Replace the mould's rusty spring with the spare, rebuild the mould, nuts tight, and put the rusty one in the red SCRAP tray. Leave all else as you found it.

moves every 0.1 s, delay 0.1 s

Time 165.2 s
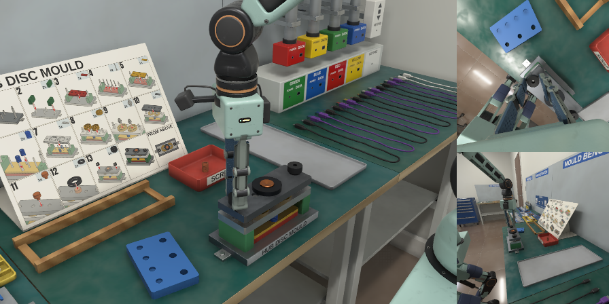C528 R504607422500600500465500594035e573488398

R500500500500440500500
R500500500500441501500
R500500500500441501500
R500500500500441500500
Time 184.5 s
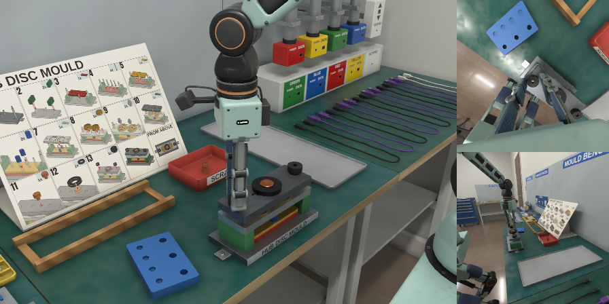C528 R504607423500600501473500596035e572488398

R501500500499444500500
R500500500500443500500
R500500500500443501500
R500500500500446501500
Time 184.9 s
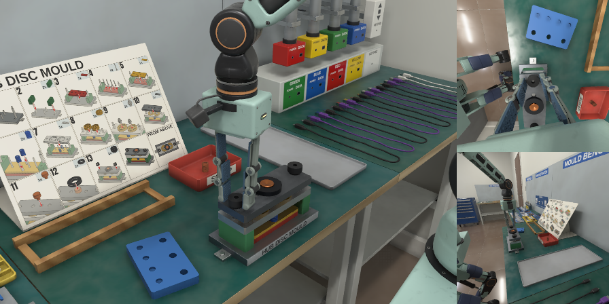C528 R504608423500600500406500534035e573488402

R500500500500459500500
R500500500500475500483
R500500500500489500500
R500500500500496500500
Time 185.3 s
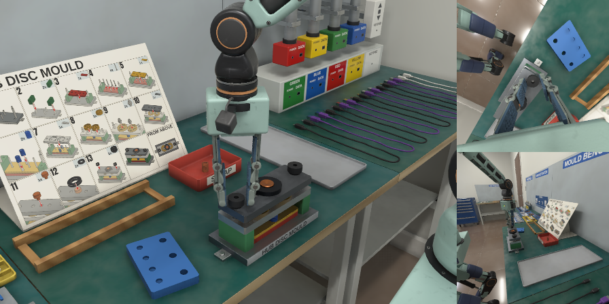C528 R504608423500600500400500492029e574488403

hold
hold
hold
hold
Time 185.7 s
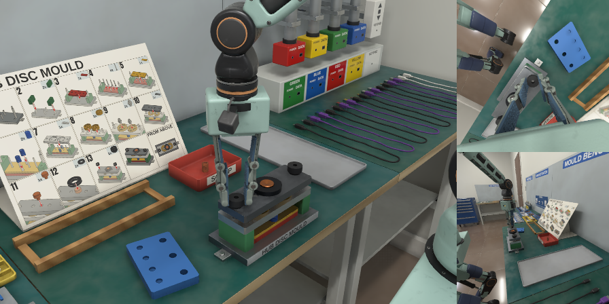C528 R504608423500600500400500490027e574488403

hold
R500500500500523500500
R500500500500545500500
R500500500500552500500
R500500500500552500500
